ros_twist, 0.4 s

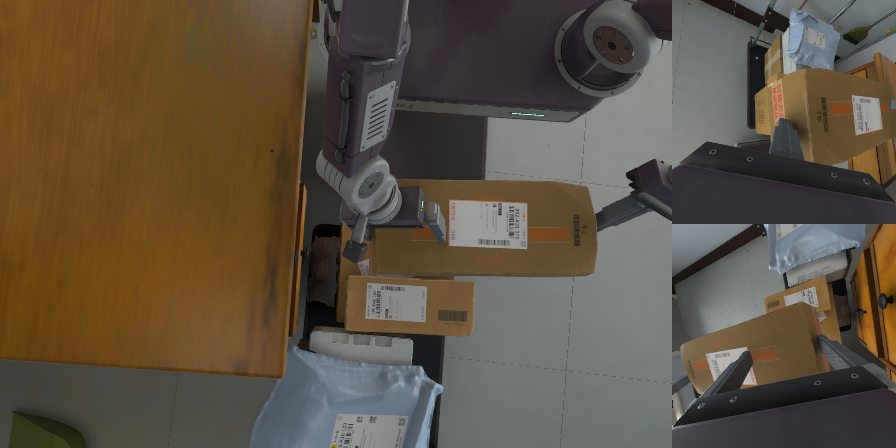R 365 -102 843, 20 36 -91, 3 -93 -36, 110. L 323 230 798, 37 -50 -78, -26 -87 43, 0. Camera 434 -213 1704, -9 0 -100, -7 100 1

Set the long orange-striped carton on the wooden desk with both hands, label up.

right_twist: {linear: {x: 0.002, y: -0.030, z: 0.169}, angular: {x: -0.01, y: 0.00, z: -0.05}}
right_gripper: {position: 0.110}
left_twist: {linear: {x: 0.017, y: -0.029, z: 0.169}, angular: {x: 0.00, y: 0.01, z: -0.06}}
left_gripper: {position: 0.000}
